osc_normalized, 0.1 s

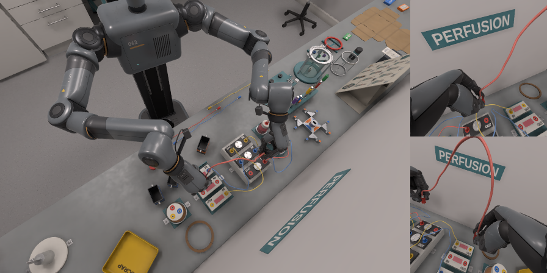R 704 -49 1122, -5 37 -93, 99 16 1, 0, tips 16 41 122, 25 60 125, 6 45 120, -14 43 56. L 722 192 1109, 5 -40 -91, -99 -16 2, 0, tips 17 -40 123, 25 -60 126, 6 -36 116, -14 -42 57. Base. Camera 809 -139 1780, -33 23 -92, 46 89 6

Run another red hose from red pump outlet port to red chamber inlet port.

[0.009, 0.001, -0.058, 0.000, 0.000, 0.000, 1.00, 0.000, 0.000, 0.000, 0.000, 0.000, 0.000, 0.000, 0.000, 0.000, 0.000, 0.000, 0.000, 0.038, 0.048, -0.110, -0.001, 0.004, 0.020, 1.00, 0.000, 0.000, 0.000, 0.000, 0.000, 0.000, 0.000, 0.000, 0.000, 0.000, 0.000, 0.000, 0.000, 0.000, 0.000]
